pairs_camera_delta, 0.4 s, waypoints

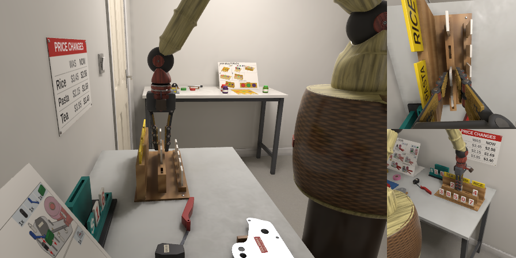R -109 52 920, -3 95 30, 99 -1 12, 21. Base. Camera 430, 2 -95 -30

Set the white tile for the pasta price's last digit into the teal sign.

position x=-2 y=+1 z=+0 rotation rx=+0.1 ry=-0.5 rz=-0.2 | base forward=+0 left=+0 turn_left=+0.0
